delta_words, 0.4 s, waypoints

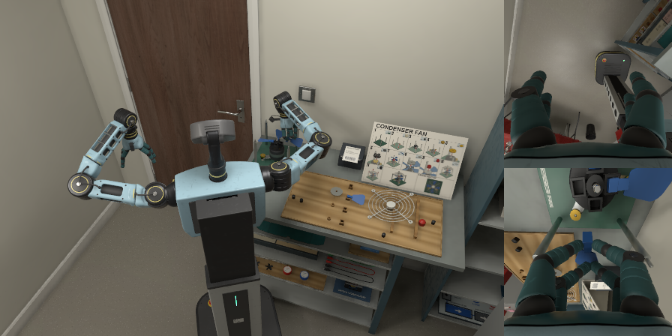R 152 1280 1577, 21 98 -5, 30 -1 95, 10, tips 18 -13 130, 19 13 130, -19 10 130, -19 -2 128. L -529 1143 1282, 0 100 0, 98 0 18, 112, tips 19 66 131, 19 -66 131, -19 -66 131, -19 66 131. Base. Camera 1457, -2 69 73, 100 4 0

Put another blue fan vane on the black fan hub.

R left 31 down 17 away 21 tipaway 1 tipleft 1 close 10t500504499i499492497m500492497r500504499 L left 1 tipaway 0r500500500 B500500500
